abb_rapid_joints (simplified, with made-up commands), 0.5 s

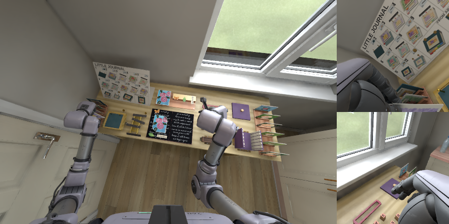R joints 4 -11 138 138 102 -118, 455 -232 1152, 42 8 -90, 18 -98 0, 96, tips 15 -12 123, 26 105 124, 5 106 125, -16 106 122, -40 102 103. L joints -2 31 108 5 -67 3, 477 486 1054, 3 41 -91, -100 2 -3, 0, tips 15 -41 124, 21 -53 126, 5 -52 125, -12 -41 57, -27 -39 53. Torso joints 715. Base. Camera 216 0 1722, 37 0 -93, 1 -100 0
T_ROB_R: MoveAbsJ [3.5,-10.6,137.5,137.9,101.6,-118.0], v10, fine, tool0;
T_ROB_R: g_MoveTo 96.0;
T_ROB_R: Set_thumb [15.0,-12.0,123.1];
T_ROB_R: Set_index [25.9,105.4,124.4];
T_ROB_R: Set_middle [5.0,106.3,125.3];
T_ROB_R: Set_ring [-16.1,106.2,121.7];
T_ROB_R: Set_little [-39.7,102.0,103.2];
T_ROB_L: MoveAbsJ [-2.3,31.2,108.2,5.4,-67.1,2.7], v10, fine, tool0;
T_ROB_L: g_MoveTo 0.0;
T_ROB_L: Set_thumb [14.7,-41.2,124.0];
T_ROB_L: Set_index [20.9,-53.3,125.9];
T_ROB_L: Set_middle [5.0,-52.4,125.0];
T_ROB_L: Set_ring [-11.6,-41.4,56.5];
T_ROB_L: Set_little [-27.4,-38.8,52.6];
Set_torso [714.8];
Set_base [0.0,0.0,0.0];

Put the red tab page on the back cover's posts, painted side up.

T_ROB_L: MoveAbsJ [-2.1,34.9,109.3,17.6,-79.1,31.2], v100, fine, tool0;
T_ROB_L: g_MoveTo 0.1;
T_ROB_L: Set_thumb [18.0,-62.2,114.5];
T_ROB_L: Set_index [20.0,-40.5,120.8];
T_ROB_L: Set_middle [5.0,-42.8,120.1];
T_ROB_L: Set_ring [-11.6,-42.4,55.8];
T_ROB_L: Set_little [-27.4,-39.7,50.8];
Set_base [0.0,0.1,0.0];
